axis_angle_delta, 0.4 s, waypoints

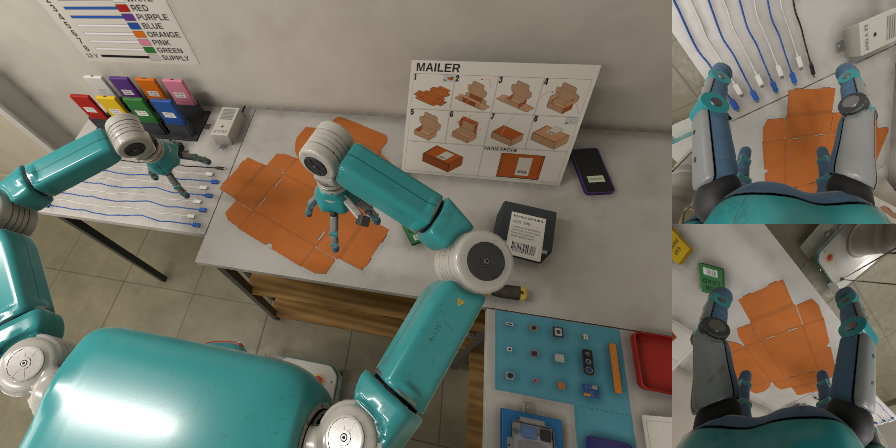R 451 -171 987, 0 0 -100, 0 100 0, 126, tips 0 -73 123, 72 0 123, 0 72 123, -72 0 123. L 568 291 928, 30 8 -95, 86 40 31, 126, tips 0 73 123, 73 0 123, 0 -73 123, -73 0 123. Base. Camera 93 -316 1653, 44 20 -87, 20 -97 -13

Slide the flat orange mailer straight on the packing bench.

right position: 1.7 -2.3 -6.3; rotation: -0.17 -0.03 -0.99 27.0; middle: 0.0 0.0 0.0
left position: 5.2 -2.1 -3.4; rotation: -0.02 0.41 -0.91 0.5
base: 0.0 0.0 0.0
